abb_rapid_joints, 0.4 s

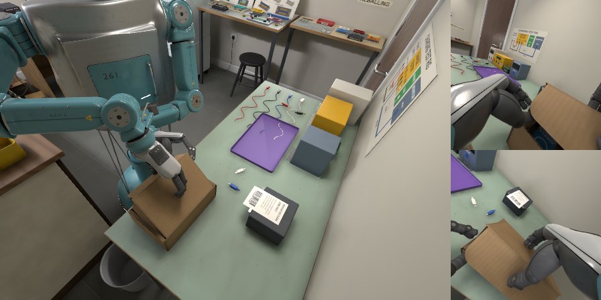R joints 94 22 -92 91 67 -68 50, 536 -33 142, -14 -6 -99, 90 40 -15, 75, tips 15 2 125, 21 92 126, 4 93 126. L joints 30 -1 -68 96 -59 -114 148, 471 51 99, 91 1 -41, -4 -99 -13, 18, tips 15 -29 124, 20 -63 126, 4 -61 125. Torso joints 328. Base. Camera 876 -109 644, -53 41 -74, 55 83 7
T_ROB_R: MoveAbsJ [94.2,21.9,-92.1,91.2,66.5,-68.1,50.3], vmax, fine, tool0;
T_ROB_R: g_MoveTo 75.4;
T_ROB_R: Set_thumb [15.5,2.1,124.7];
T_ROB_R: Set_index [21.3,92.3,125.6];
T_ROB_R: Set_middle [4.0,92.6,125.6];
T_ROB_L: MoveAbsJ [29.7,-1.3,-68.0,95.9,-58.6,-113.7,148.2], vmax, fine, tool0;
T_ROB_L: g_MoveTo 17.8;
T_ROB_L: Set_thumb [15.2,-29.4,124.4];
T_ROB_L: Set_index [19.6,-63.3,125.6];
T_ROB_L: Set_middle [4.1,-61.2,125.2];
Set_torso [328.0];
Set_base [0.0,0.0,0.0];

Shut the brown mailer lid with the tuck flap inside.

T_ROB_R: MoveAbsJ [94.2,21.9,-92.1,91.4,66.2,-68.0,50.6], vmax, fine, tool0;
T_ROB_R: g_MoveTo 71.1;
T_ROB_R: Set_thumb [17.9,6.9,124.6];
T_ROB_R: Set_index [21.3,92.5,125.6];
T_ROB_R: Set_middle [4.0,92.4,125.5];
T_ROB_L: MoveAbsJ [19.2,1.9,-63.6,109.9,-69.4,-111.4,138.7], vmax, fine, tool0;
T_ROB_L: g_MoveTo 16.6;
T_ROB_L: Set_thumb [15.2,-30.4,124.4];
T_ROB_L: Set_index [20.6,-62.7,125.4];
T_ROB_L: Set_middle [4.1,-62.0,125.3];
Set_base [-0.2,0.0,0.0];
